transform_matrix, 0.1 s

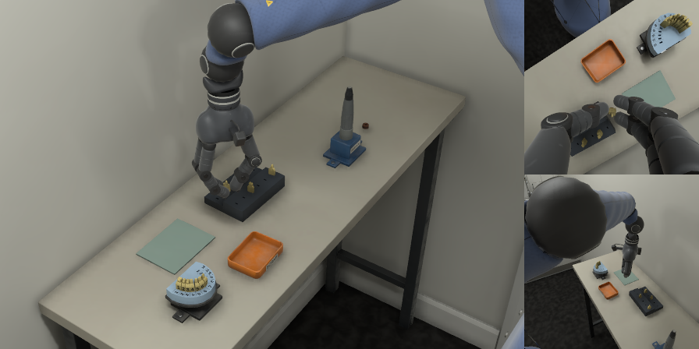R 794 18 129, -8 5 -100, 37 93 2, 7, tips 0 -16 176, 15 12 177, -15 15 178. Base. Camera -181 795 1126, 59 -52 -62, -67 -75 0
matrix: -0.925 0.373 -0.077 0.794 0.370 0.928 0.050 0.018 0.090 0.018 -0.996 0.129; gripper: 0.007; thumb: 0.000 -0.016 0.176; index: 0.015 0.012 0.177; middle: -0.015 0.015 0.178
base: 0.000 0.000 0.000

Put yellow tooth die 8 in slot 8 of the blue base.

matrix: -0.991 0.102 -0.089 0.783 0.100 0.995 0.028 0.034 0.091 0.019 -0.996 0.131; gripper: 0.004; thumb: 0.000 -0.014 0.175; index: 0.015 0.013 0.177; middle: -0.015 0.012 0.177
